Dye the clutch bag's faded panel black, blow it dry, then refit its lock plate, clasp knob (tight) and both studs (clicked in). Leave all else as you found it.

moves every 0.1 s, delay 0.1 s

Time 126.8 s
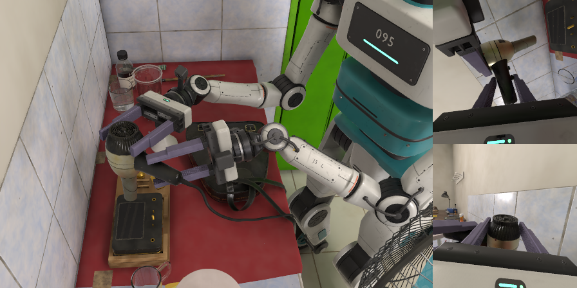C546 R450663406442490419419506558080e554695490 L468672394405512472520594474049e600689389

hold
L500500499
hold
hold
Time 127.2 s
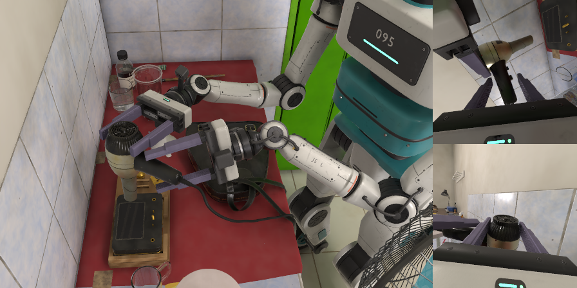C546 R450663406442490419419504558079e554695490 L468673394405514472523593471071e599689388

L504499501
L510498503
L520495505501500500500
L529491508502500501495
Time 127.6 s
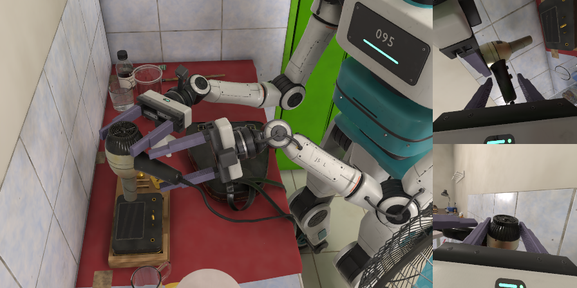C546 R450663406442490419419504558079e554695490 L471672395405515472523593471071e600689388

L530482507507503501500e516508494
L527471503513506501500e509502486
L522461499520508500495e500496483
L518454497524509500500e491491483
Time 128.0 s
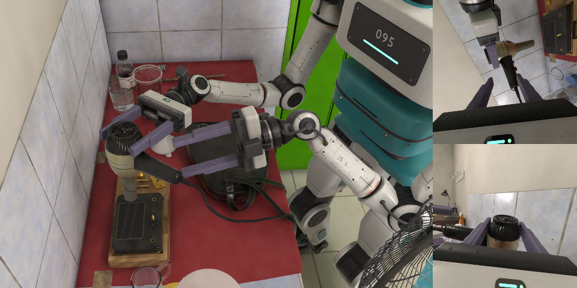C546 R450663406442490419419504558079e554695490 L484663397403517480521597484061e606692385

L516451497525510499495e485488484
L516451496525510498500e480485487
L513459498520509498495e482486491
L509472500514506499500e487490495
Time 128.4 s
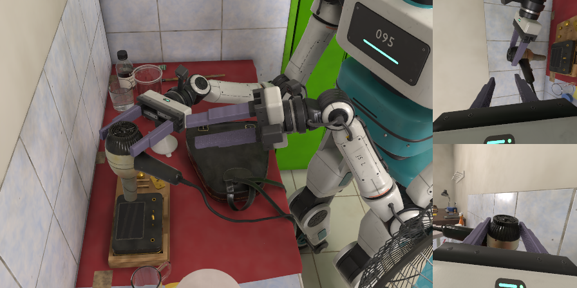C546 R450663406442490419419504558079e554695490 L491642395403523502523596517051e601687378

L505485500508503499495
L502494500503501500500
L501499500500500501495
hold
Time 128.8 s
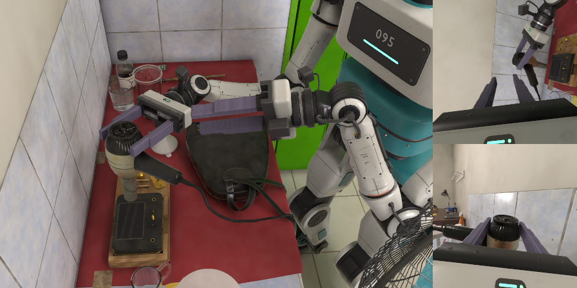C546 R450663406442490419419504558079e554695490 L493637396403523509525593526041e596684377

L500500500500500500500
hold
R500499501
R500497506
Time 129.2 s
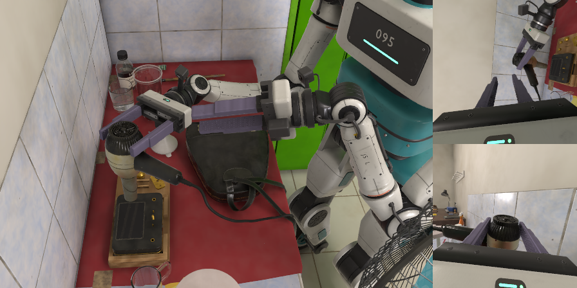C546 R450663406442490419419504558079e554695490 L493637396403523509525594525041e597684377

R499496514
R498494525
R497492535
R497490543e498502524
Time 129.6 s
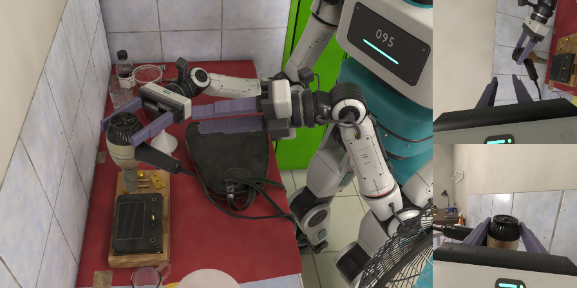C546 R449661414442490419419504558079e553695494 L493637396403523509525594525041e597684377

R497490547500501500500e498502526
R499492547503500500500e498500530
R503495546506500499500e498498534
R509500546512499499500e498496540
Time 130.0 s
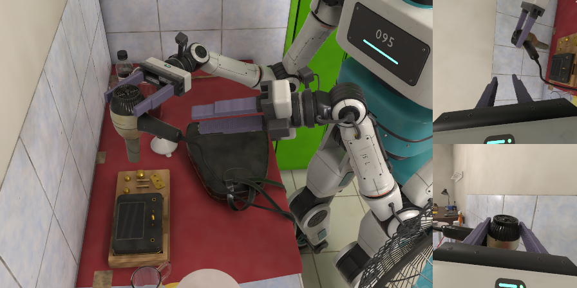C546 R449658434442493419419502558079e553696506 L493636396403523509525594525041e597684377

R515506545518499498500e497492544
R519510544523498497500e495487548
R522512544526497497500e493482549
R523513545527496497500e493477549
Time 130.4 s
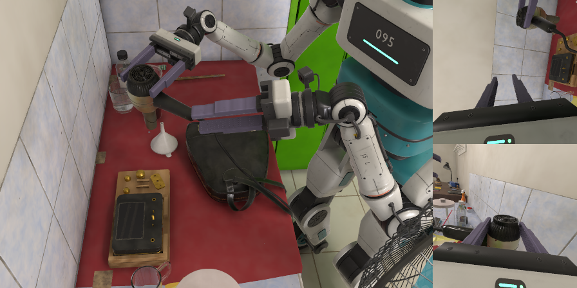C546 R456661453444520419417489555079e552693526 L493637396403523509525594525041e597684377

R523513546526495497500e493473547
R523513546526494497500e494471543
R523515545526493496500e493469538
R522520542526491495500e494470532
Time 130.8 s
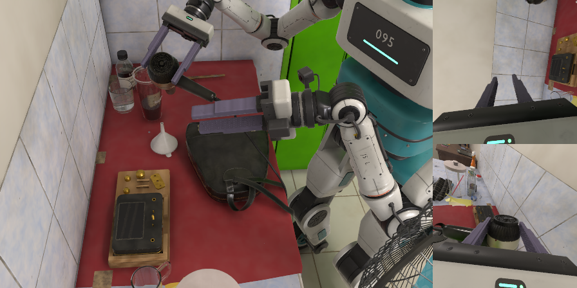C546 R467667473452553430412473540079e549682546 L493637396403523509525594525041e597684377

R520526540526490494500
R518533537525490494500
R517540534525489493500
R517543532524488492500
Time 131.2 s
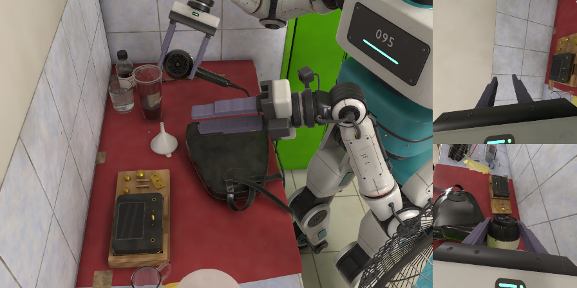C546 R475680489467579449406471515079e548670558 L493636396403523509525594525041e597684377

R517542531523487491500
R517542531523487490500
R516541530522487490500
R514541527519489491500
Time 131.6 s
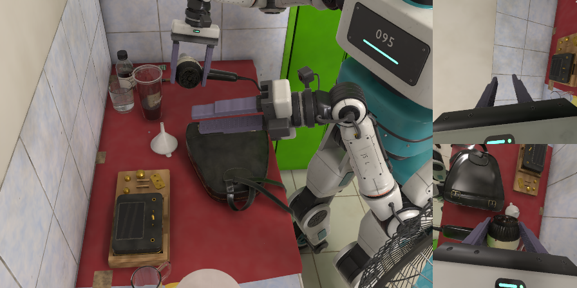C546 R483699503487596475402483488079e547661564 L493637396403523509525594525041e597684377

R512541521515491492500
R508543514510494495500
R504544508505497498500e503512494
R502544503e506518492
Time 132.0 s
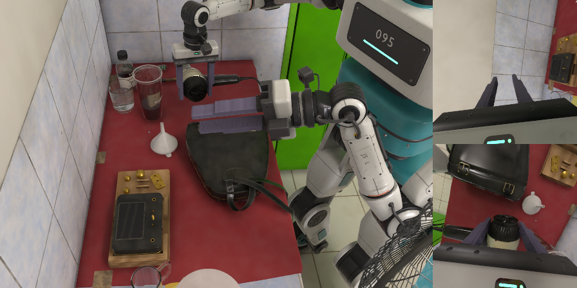C546 R487718511498600492404496474079e545658565 L493637396403523509525594525041e597684377

R501542500
R501537500
R501529500
R500519500501500499500
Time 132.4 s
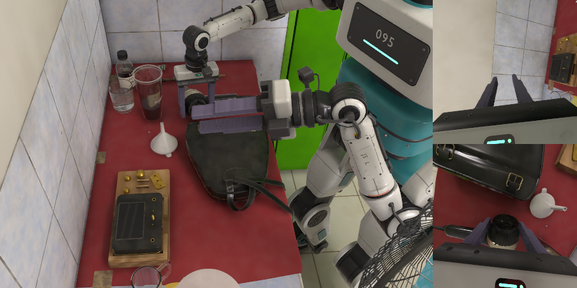C546 R487736511498600493404497474079e548665562 L493637396403523509525594525041e597684377

R500512500
R500507500500500500490
R500503500
hold
